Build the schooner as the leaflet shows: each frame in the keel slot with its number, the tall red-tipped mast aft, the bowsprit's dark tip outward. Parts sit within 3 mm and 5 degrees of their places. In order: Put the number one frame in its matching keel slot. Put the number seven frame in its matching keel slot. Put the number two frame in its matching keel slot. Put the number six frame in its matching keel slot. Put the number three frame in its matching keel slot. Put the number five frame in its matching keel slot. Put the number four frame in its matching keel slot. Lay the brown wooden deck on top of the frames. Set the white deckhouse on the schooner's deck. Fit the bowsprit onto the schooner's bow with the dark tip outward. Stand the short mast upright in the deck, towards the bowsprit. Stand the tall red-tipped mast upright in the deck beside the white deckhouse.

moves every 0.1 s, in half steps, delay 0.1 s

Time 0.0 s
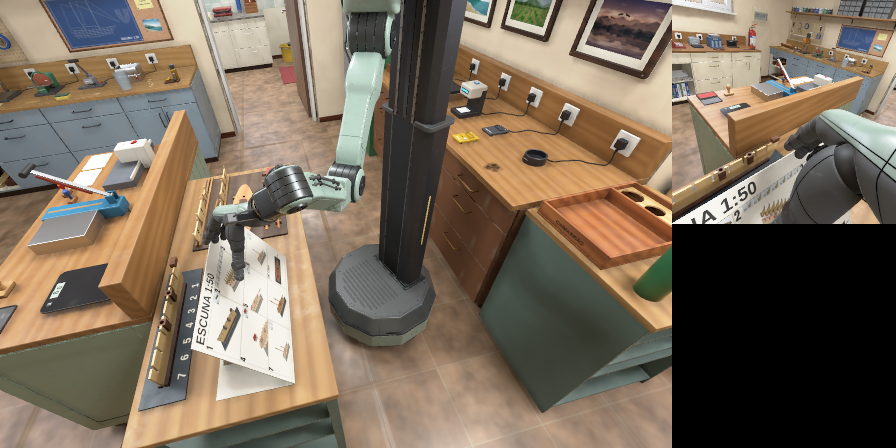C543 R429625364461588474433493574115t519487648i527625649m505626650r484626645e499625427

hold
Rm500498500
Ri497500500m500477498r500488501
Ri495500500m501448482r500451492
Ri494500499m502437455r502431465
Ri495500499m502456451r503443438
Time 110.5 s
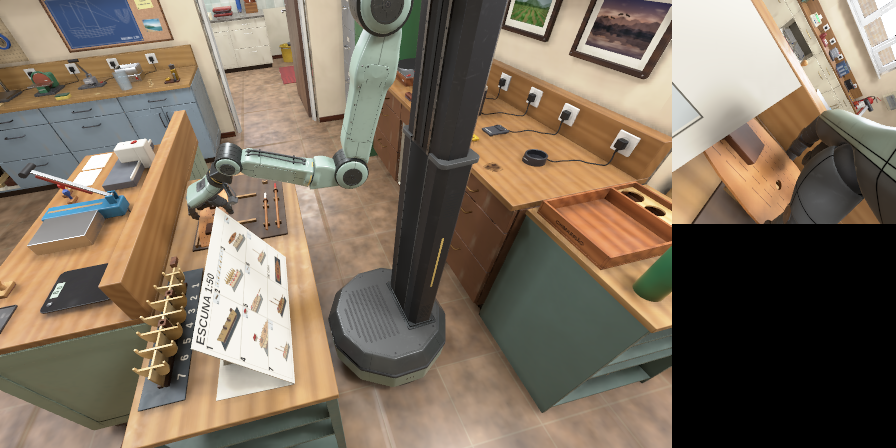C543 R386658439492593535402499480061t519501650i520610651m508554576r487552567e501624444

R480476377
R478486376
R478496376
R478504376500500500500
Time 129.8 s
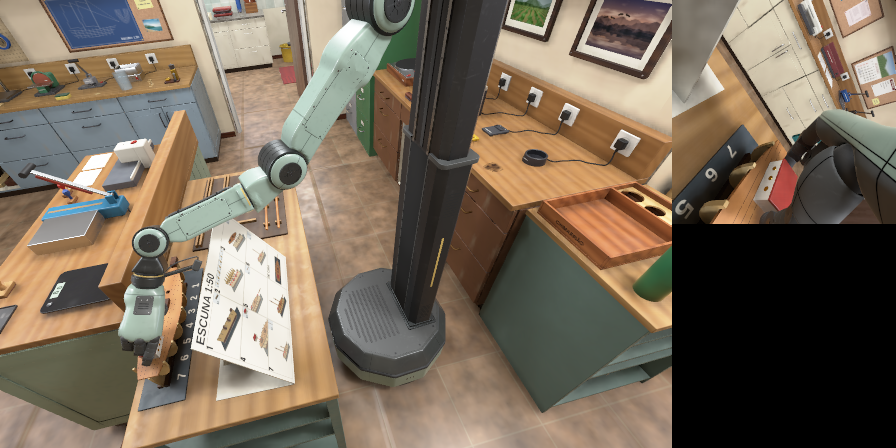C543 R376671335459591490522500402038t519516649i520595650m508553581r486550573e461598412

R512464503m500499506
R512452503
R510448503r500500501
R507450502500500500500
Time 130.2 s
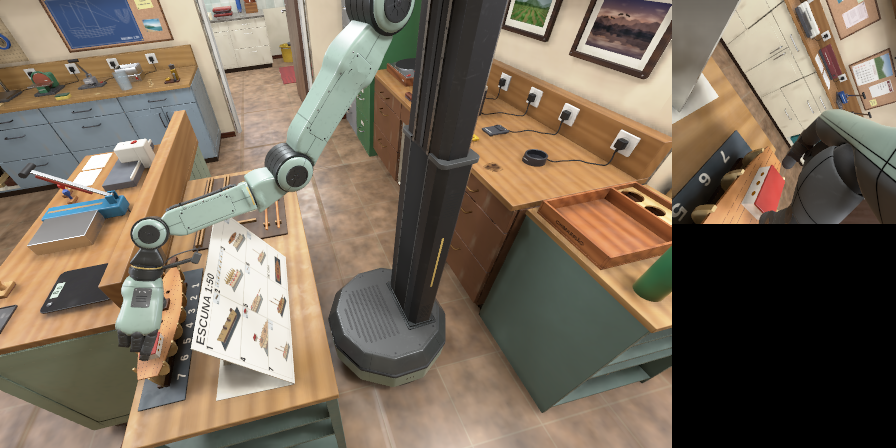C543 R379663336458590490522500402038t520516649i520595650m508552589r486549579e465602414

R503458500
R500472500
R500486500
hold
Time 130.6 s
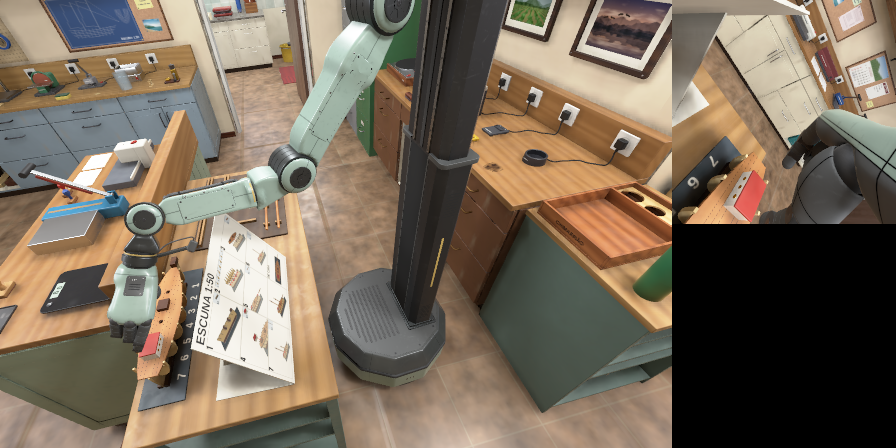C543 R380654336458590490522500402038t520516649i520595650m508552589r486549579e466603414

hold
hold
R497498512499508498500t500498500i500502500
R496496528499516496500t500495500i500506500
R493496550500524493500t500492500i500509500
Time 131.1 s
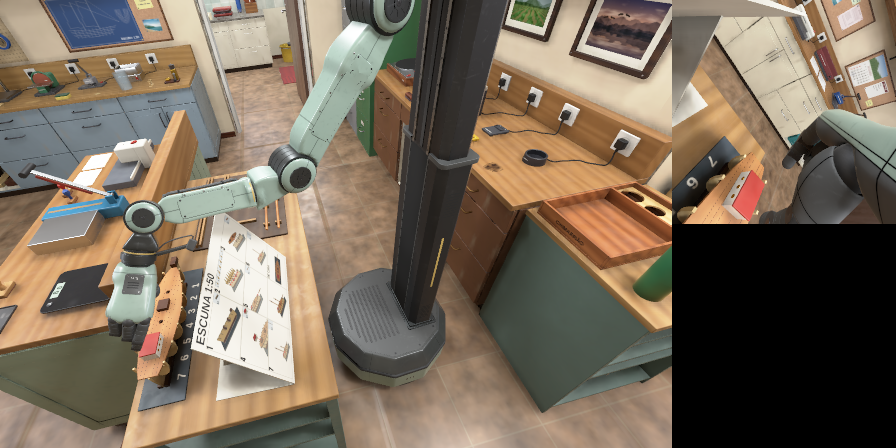C543 R379653337459591491520499402039t520516649i520596650m508552589r486549579e466603415

R489494568500534490500t500490500i500510500
R490494586499542488500t500489500i500510500
R487492598496550488500t500489500i500510500
R486494604496552488500t500492500i500507500
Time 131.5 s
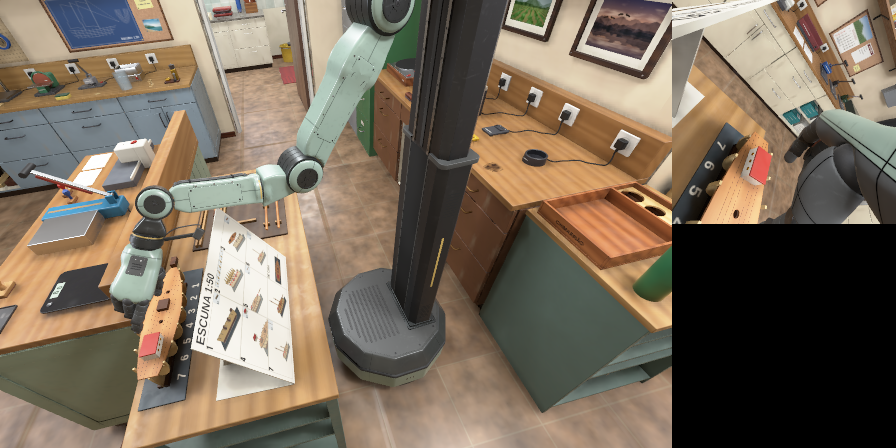C543 R378652352464593500495498400056t519505649i520608650m508552589r486549579e470609421

R485496606496552488500i500504500
R484498608496552491500
R483500610494554492500
R485502612492554493500
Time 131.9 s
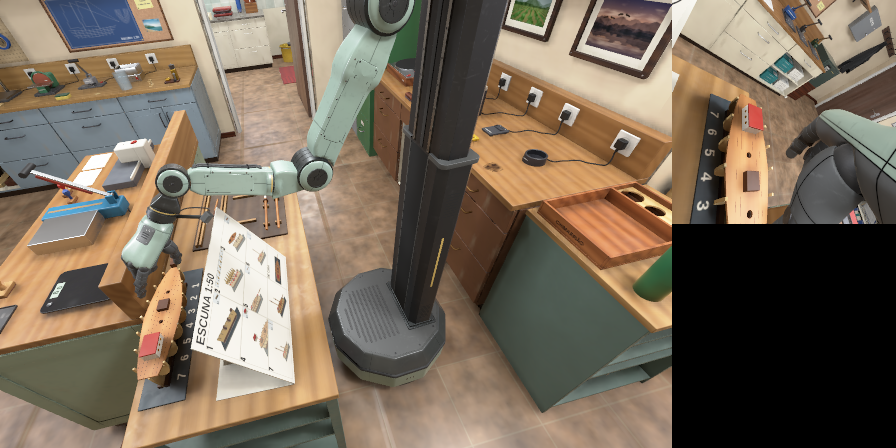C543 R375651375474596508457496410068t519497649i519616650m508552589r486549579e477614431

R486504614494554495500
R486504614492552496500
R484506615490552497500
R484508615490552500500
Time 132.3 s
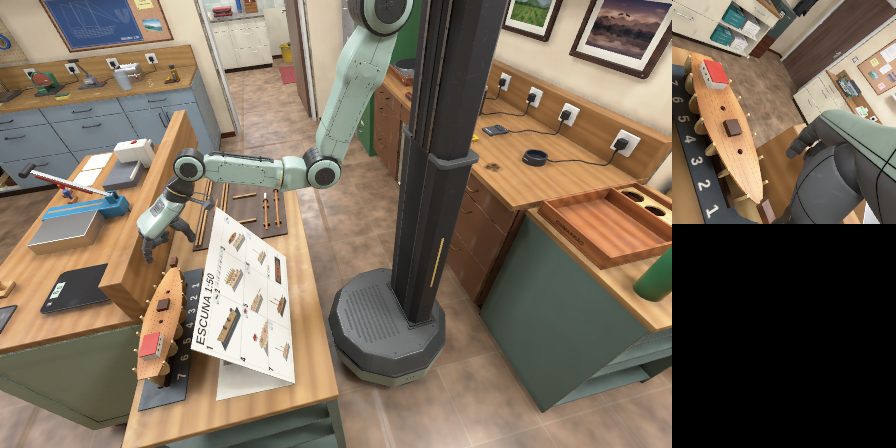C543 R372652400482598510424493435068t519497649i519616650m508552589r486549579e482618438

R485512616491552502500
R485512616490554503500
R485514616489554506500
R487514615490552507500
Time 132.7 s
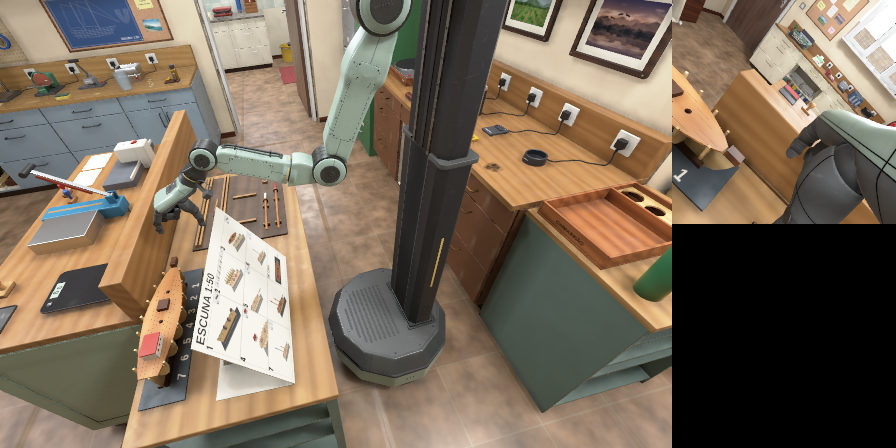C543 R368654426486599507405488471068t519497649i519616650m508552589r486549579e487620444

R488516617490552507500
R487518618489552508500
R488520617488552511500
R488520617488552511500
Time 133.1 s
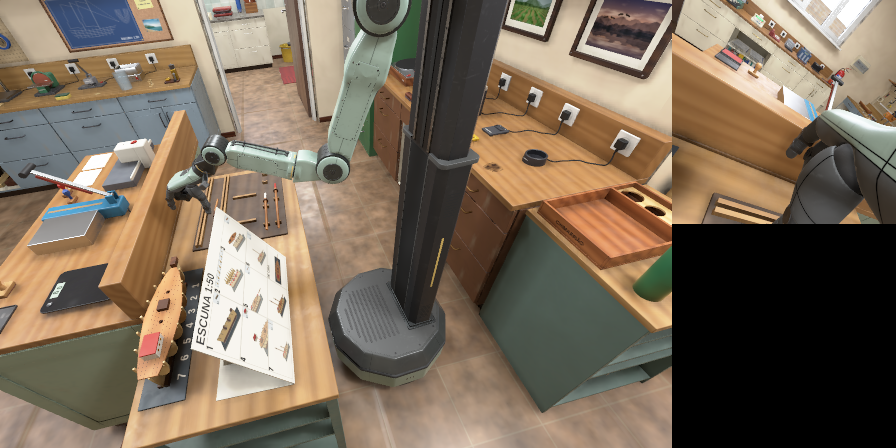C543 R365657451483598503402482511068t519497649i519616650m508552589r486549579e490621449

R487520615490550510500
R487520615490550510500
R487520615488552511500
R487520615488552511500
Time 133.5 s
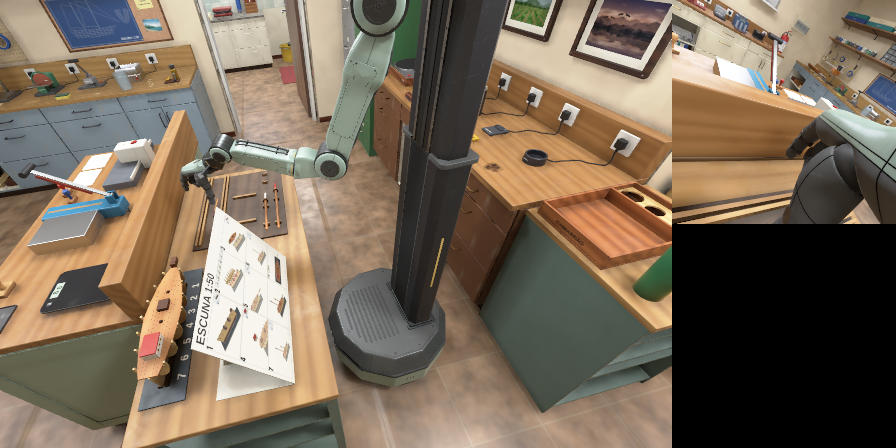C543 R363661477476597502416478549068t519497649i519616650m508552589r486549579e489621453

R489520614490552510500
R487518615490552510500
R487518615490552510500
R487520612490552510500
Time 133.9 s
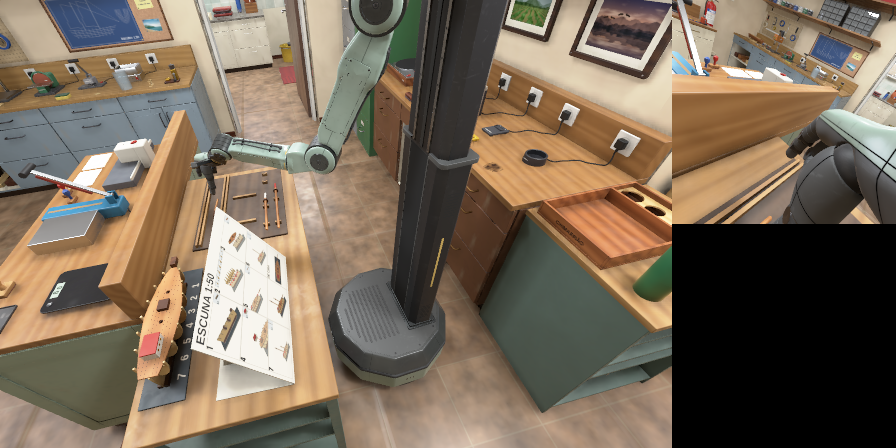C543 R360665502469595503443479580068t519497649i519616650m508552589r486549579e481618458

R487524605490548510500
R490538580493536508500
R494550552495524504500
R497550525498514501500
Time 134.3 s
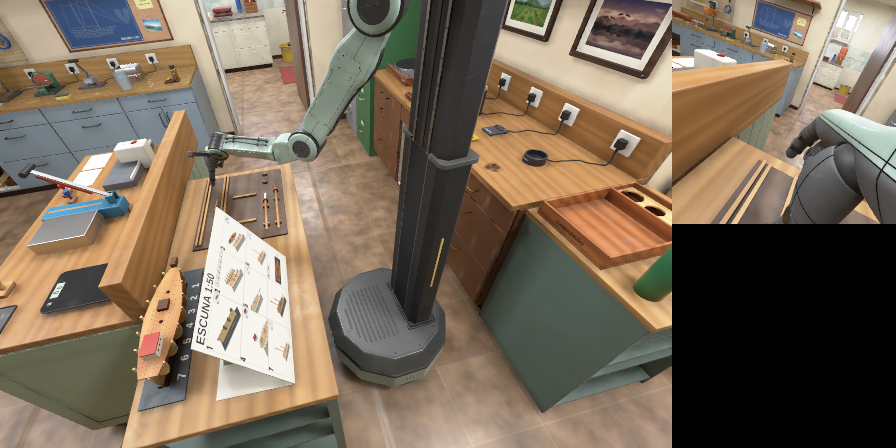C543 R357671524464593506475484595068t519497649i519616650m508552589r486549579e470610466

R498536507
R499520498
hold
hold
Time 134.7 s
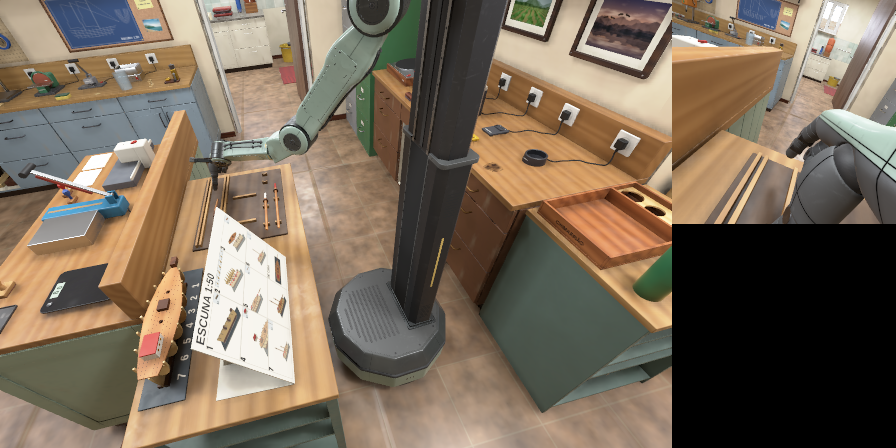C543 R356680528463593508481484597068t519497649i519616650m508552589r486549579e465607468

hold
R500512500
R500526500
R499534498
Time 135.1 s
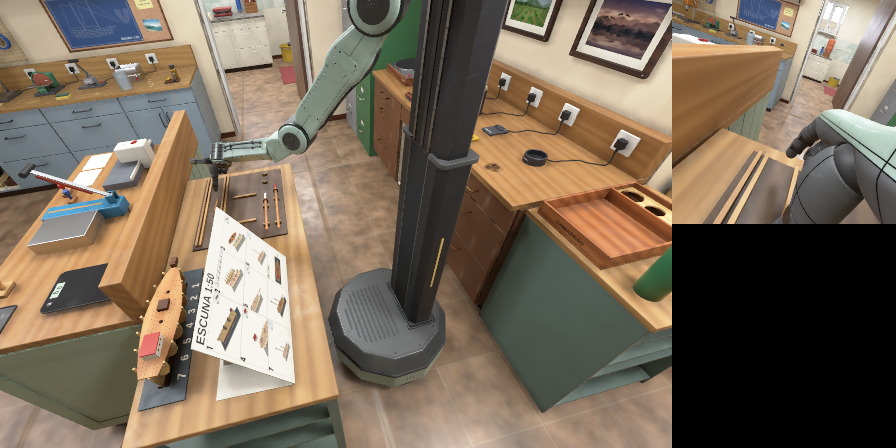C543 R356682528464593508481484597068t519497649i519616650m508552589r486549579e464606468

R500536497
R502532493
R503522488
R505510481
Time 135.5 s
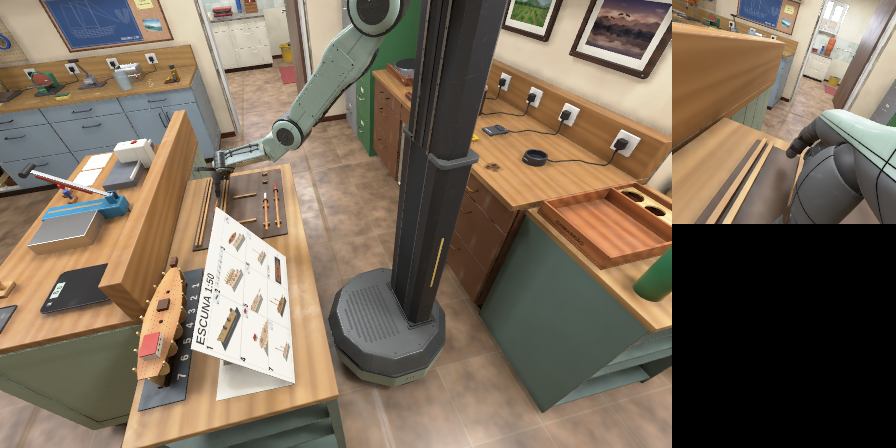C543 R356689527464593508481484597068t519497649i519616650m508552589r486549579e460603469

R507502477
R509502473
R509502468
R509502463
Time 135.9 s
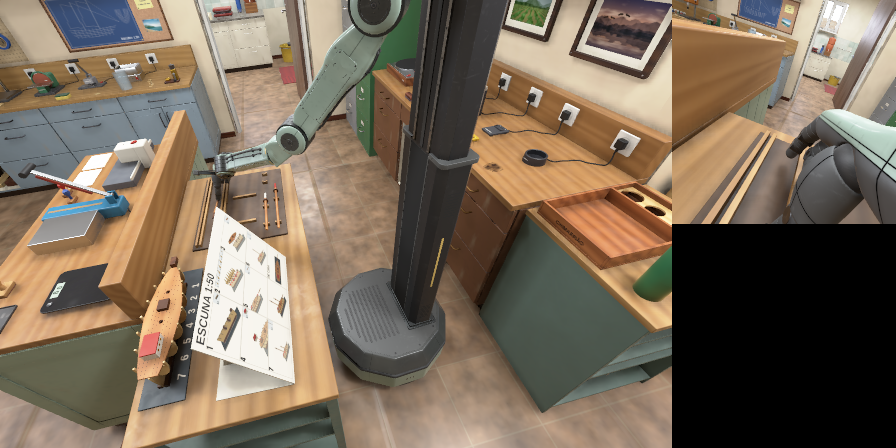C543 R358689521464593508481484597067t520497649i519616650m508552589r486549579e463606466

R511502459
R513502458t500498499
R513502458
R511502459
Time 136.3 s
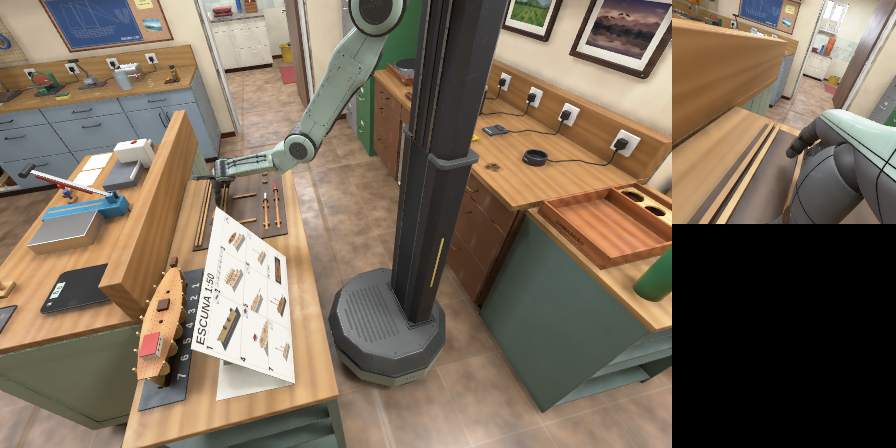C543 R361689513464593508481484597067t520497649i519616650m508552589r486549579e468610461

R511500459t499499500
R512500456
R511500452
R510502447
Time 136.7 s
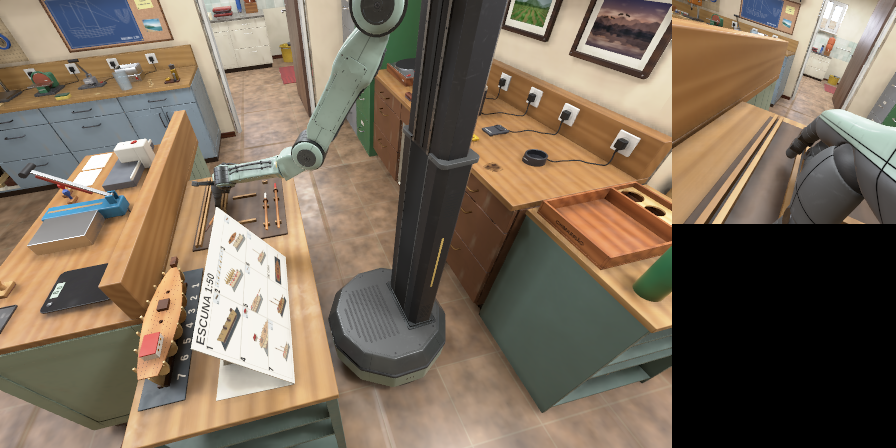C543 R363689503464593508481484597069t520496648i519616650m508552589r486549579e473614457

R510502444
R512502446
R512502446
R510502444t498499500
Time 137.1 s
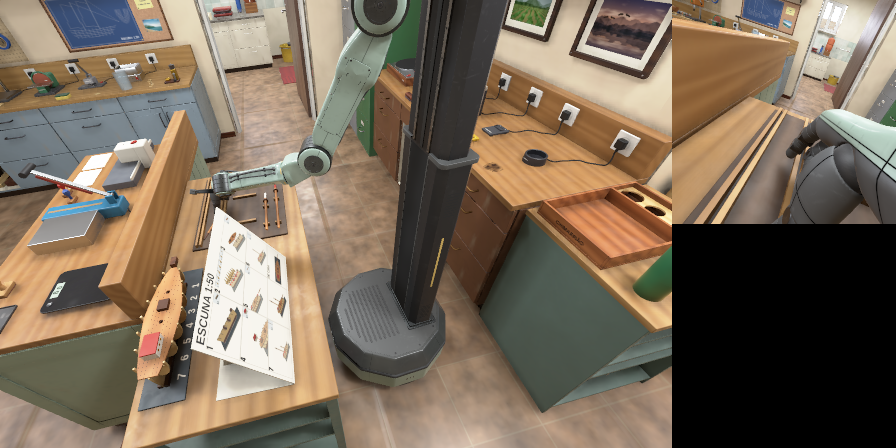C543 R366689491463593508481484597068t520497649i519616650m508552589r486549579e478616452

R510502444
R510502444
R510502447
R509502456
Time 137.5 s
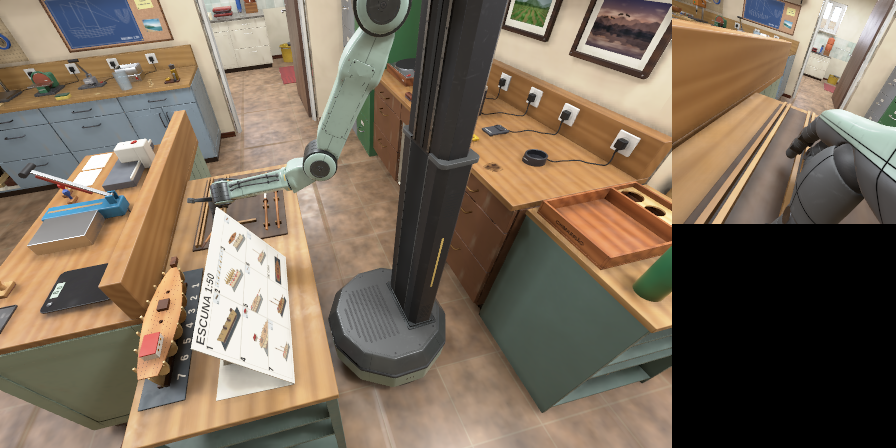C543 R368689479463593508481484597068t520497649i519616650m508552589r486549579e481618448

R506502465
R504502482
R501502494t498498499
hold
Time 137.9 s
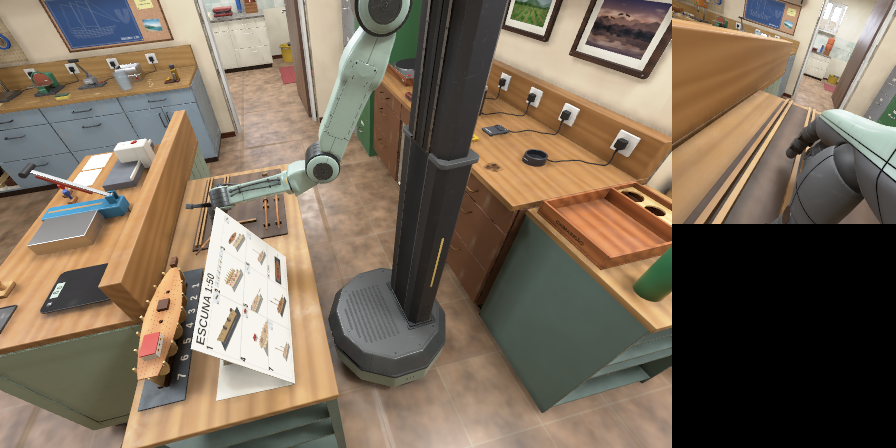C543 R369689473463593508481484597067t520497649i519616650m508552589r486549579e482618445

hold
R500486500t499501500i500498500
R500468497500496500500t499505500i500495500
R498458487497488500500t500509500i500492500
R495460476494476499500t501511500i500491500
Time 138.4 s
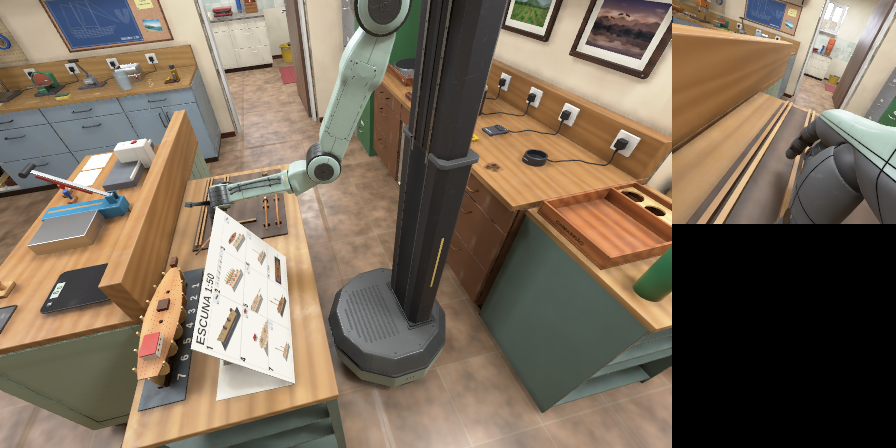C543 R369686473464593507480485597065t519498648i520613650m508552589r486549579e484619445

R495476464493462500500t500511500i500490500
R492490453491454502500t500511500i500490500
R490498447488448501500t500511500i500489500
R489500446488446501500t500510500i500489500
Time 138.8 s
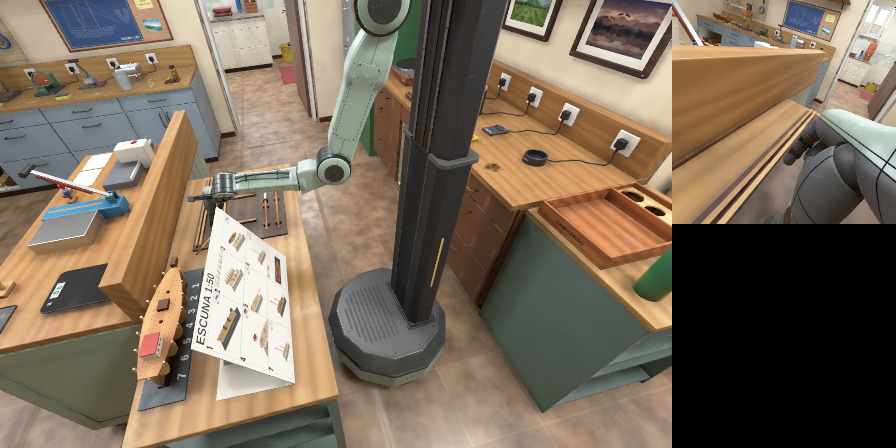C543 R368681464464593493456489589044t519512649i520600650m508552589r486549579e491622447

R490500447488448501500t500509500i500489500
R490498447488450501500t500509500i500490500
R489498448488450501500t500509500i500495500
R489498448488452501500t500507500i500495500
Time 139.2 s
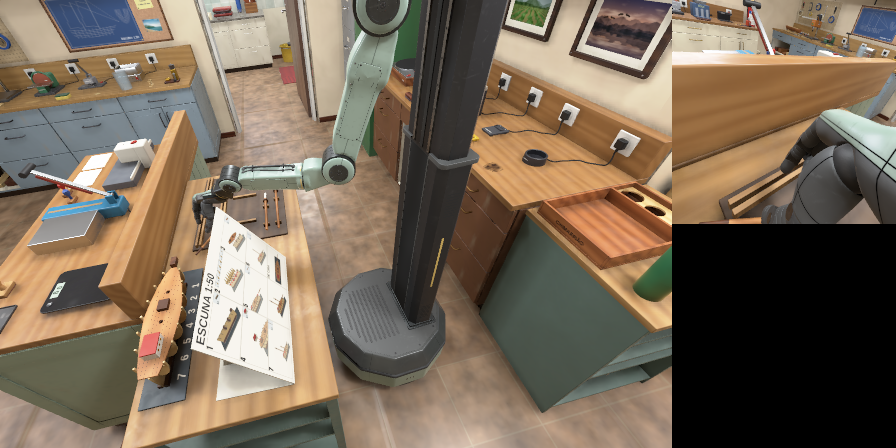C543 R366680452471592473425496566025t519525649i520586650m508552589r486549579e494623449

R489500448490452500500t500503500i500496500
R487500450490450500500t500499500i500498500
R487500452488454501500t501505499i501493499m500500499r500500499
R490502457490460500500t500499500i500499500m500501501r500499500
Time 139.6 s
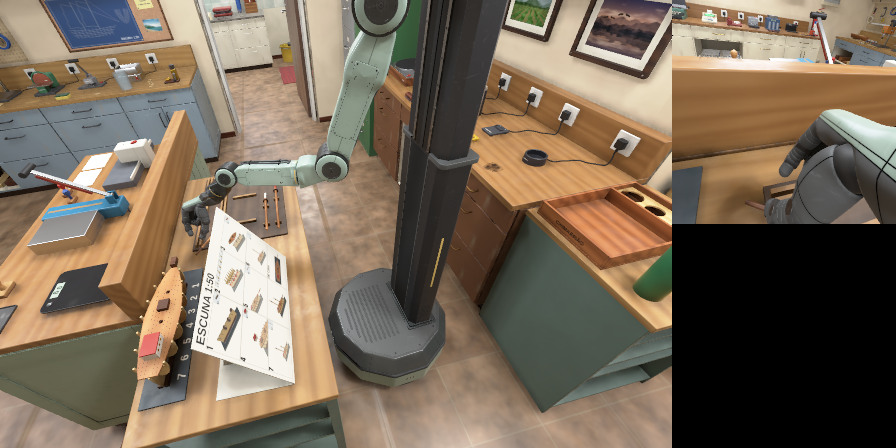C543 R364680440484589458406499534017t519530649i520582650m508552589r486549579e489621451

R494510469493470500500t501505499i501494499m500501500r500500499
R495520484494484499500t500500501i500502500m499500501r500500501
R498520494497494500500
R500510497
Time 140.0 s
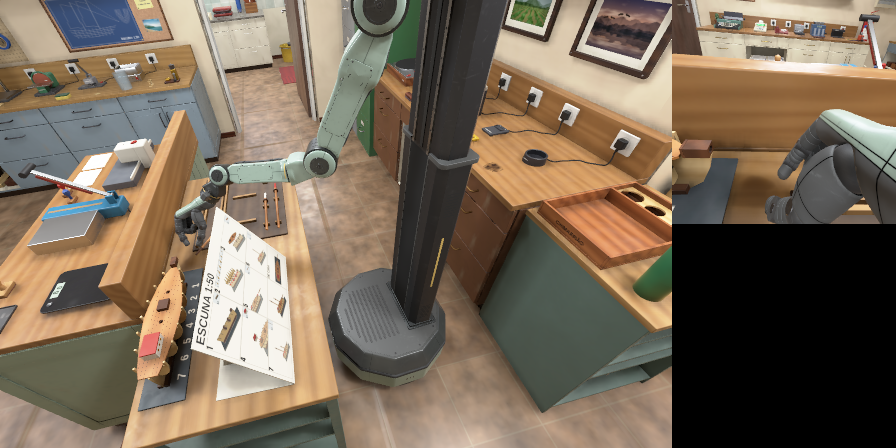C543 R363682432494587451401500512012t520534648i521577649m508553589r486549579e481618452

hold
hold
R500502500
R500512500
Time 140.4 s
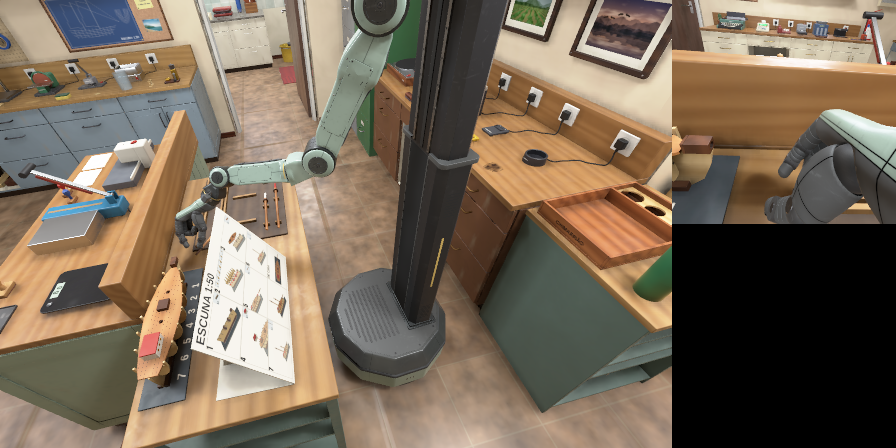C543 R363684432494587451401500512014t520532649i521580650m508552590r486548580e481618452

R500522500
R499528498
R499530498
R500530500
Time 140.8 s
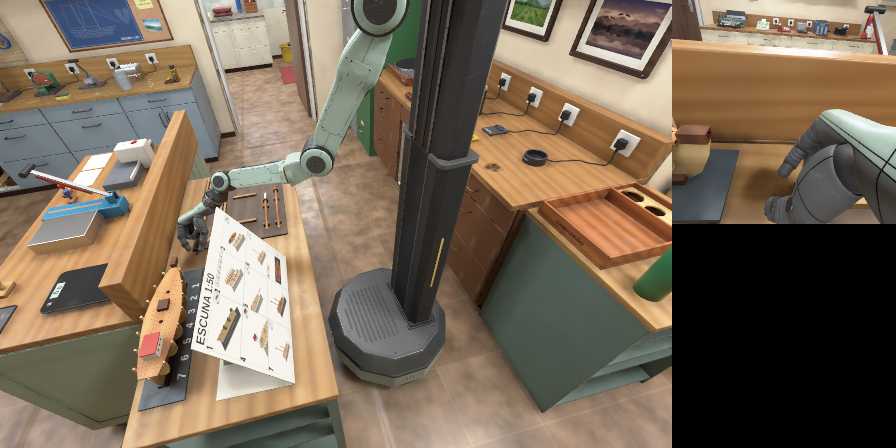C543 R363689432494587450401500512014t520532649i521580650m508552590r486548580e479617452

R503528500
R510518503
R515506504
R518502504
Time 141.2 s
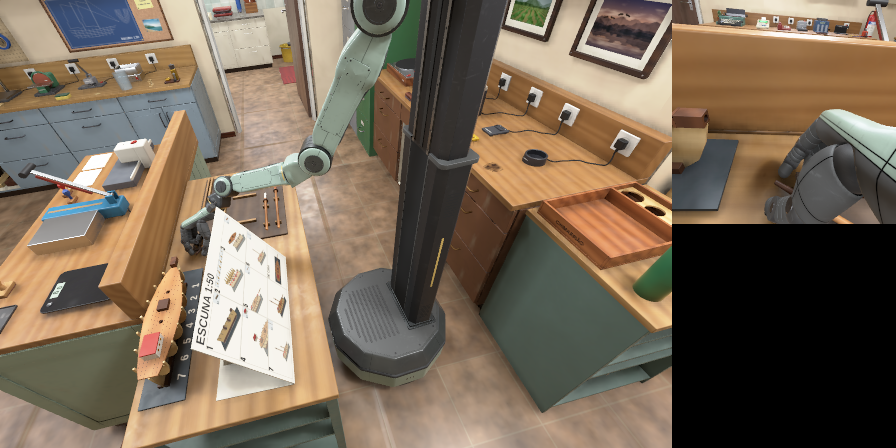C543 R364694432494587451401500512014t520532649i521580650m508552590r486549580e478616453

R521502504499500498500
R518502504
R516502501
R510502500
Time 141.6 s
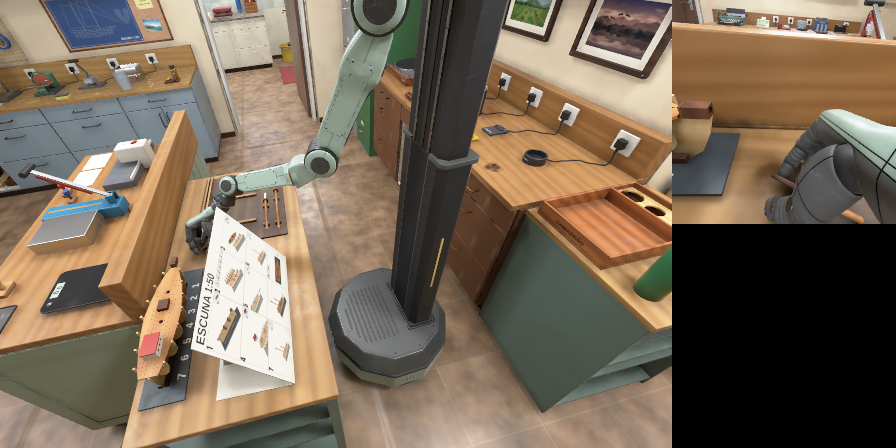C543 R368694433494587450401500512014t520532649i521580650m508552590r486549580e482618453

hold
hold
hold
hold
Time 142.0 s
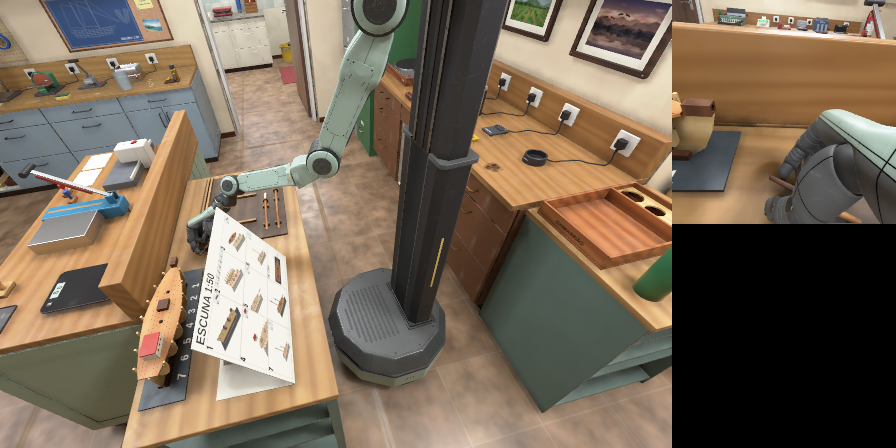C543 R369694433494587450401500512014t520532649i521580650m508552590r486549580e484619453

hold
hold
Rr501499499
Rt500504499i500499500
